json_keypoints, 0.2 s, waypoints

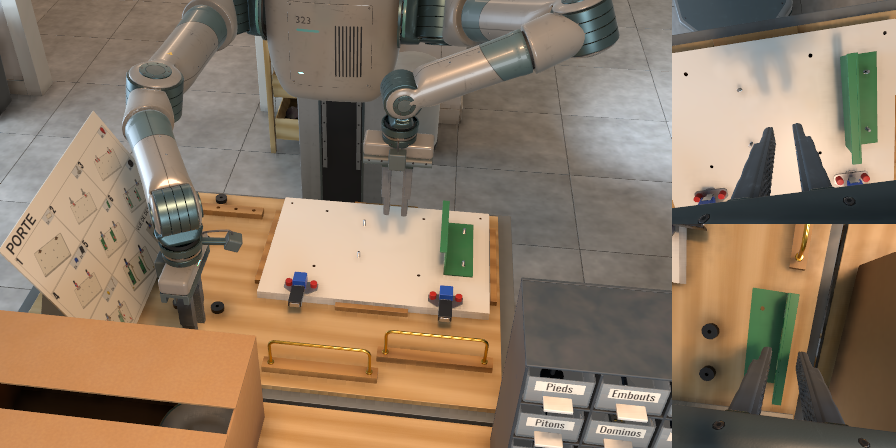R 815 -141 901, 0 -1 -100, 100 0 0, 32. L 485 181 931, 0 0 -100, 0 100 0, 23. Base. Camera 1726 241 1935, -76 -11 -65, -14 99 -1
{"right": {"points": [815.3, -140.2, 1021.0, 789.6, -141.2, 901.0, 841.3, -141.2, 901.1]}, "left": {"points": [484.6, 181.2, 1051.4, 484.6, 202.5, 931.3, 484.5, 159.4, 931.4]}, "base": [0.0, 0.0, 0.000]}

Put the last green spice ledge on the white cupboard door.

{"right": {"points": [816.5, -141.8, 1000.0, 790.2, -141.7, 880.1, 841.8, -142.2, 880.0]}}
